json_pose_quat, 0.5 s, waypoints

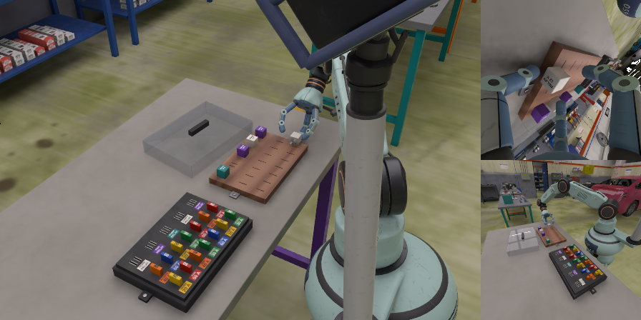R 306 -371 48, 0 77 -64, 1 64 77, 68, tips 0 -42 147, 36 21 147, -36 21 147. Base. Camera -170 766 904, 40 -68 -62, -86 -51 0
{"arm": {"position": [0.306, -0.371, 0.048], "rotation": [0.001, -0.002, -0.904, -0.427], "gripper": 0.068, "thumb": [0.000, -0.042, 0.147], "index": [0.036, 0.021, 0.147], "middle": [-0.036, 0.021, 0.147]}, "base": [0.000, 0.000, 0.000]}

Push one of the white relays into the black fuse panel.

{"arm": {"position": [0.306, -0.363, 0.047], "gripper": 0.067}}
